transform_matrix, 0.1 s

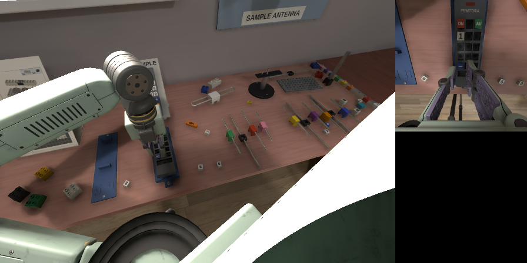R 510 -101 78, 0 0 -100, -33 -94 0, 19. Base. Camera 218 -44 496, 51 -37 -78, -58 -81 0
matrix: 0.943 -0.333 -0.002 0.510 -0.333 -0.943 -0.004 -0.101 -0.001 0.005 -1.000 0.078; gripper: 0.019
base: 0.000 0.000 0.000

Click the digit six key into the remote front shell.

matrix: 0.943 -0.333 -0.001 0.509 -0.333 -0.943 -0.004 -0.101 0.001 0.004 -1.000 0.078
base: -0.005 -0.012 0.000
